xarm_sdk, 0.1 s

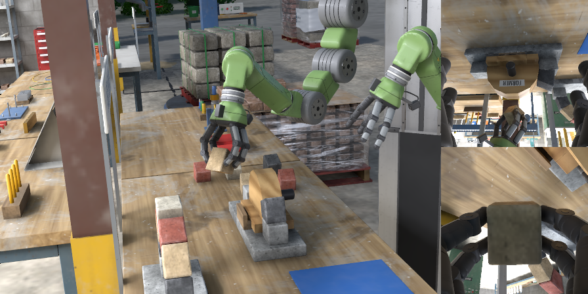R 618 -301 204, 41 0 -91, 8 100 4, 44, tips 18 -30 146, 18 30 146, -18 30 146, -18 -30 146. L 401 -12 249, 31 -43 -85, 81 59 0, 126, tips 19 74 147, 18 -74 147, -18 -75 147, -18 74 147. Base. Camera 1828 535 652, -79 -55 -27, -55 83 -6
right.set_servo_cartesian([617.7, -301.4, 203.6, 177.8, 23.8, 174.6])
right.set_gripper_position(296)
right.move_thumb(18.4, -30.0, 146.1)
right.move_index(18.4, 29.9, 146.2)
right.move_middle(-18.4, 29.9, 146.0)
right.move_ring(-18.4, -30.0, 146.0)
left.set_servo_cartesian([401.4, -12.5, 248.8, 179.9, 31.8, 126.1])
left.set_gripper_position(850)
left.move_thumb(18.7, 74.3, 146.5)
left.move_index(18.4, -74.2, 146.9)
left.move_middle(-18.4, -74.6, 146.9)
left.move_ring(-18.4, 74.0, 146.9)
base.move(0.0, 0.0, 0.0)

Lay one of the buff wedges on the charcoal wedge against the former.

right.set_servo_cartesian([630.6, -239.4, 209.0, 179.5, 24.6, 196.3])
right.set_gripper_position(191)
right.move_thumb(18.4, -11.2, 140.5)
right.move_index(18.4, 1.4, 136.6)
right.move_middle(-18.4, 1.9, 136.9)
right.move_ring(-18.4, -2.9, 137.0)
left.set_servo_cartesian([401.2, -12.2, 248.8, 179.9, 31.9, 126.1])
left.move_thumb(18.7, 75.2, 146.6)
left.move_index(18.4, -73.8, 147.1)
left.move_middle(-18.4, -74.5, 146.9)
left.move_ring(-18.4, 73.6, 147.0)
base.move(0.1, 0.0, 0.0)
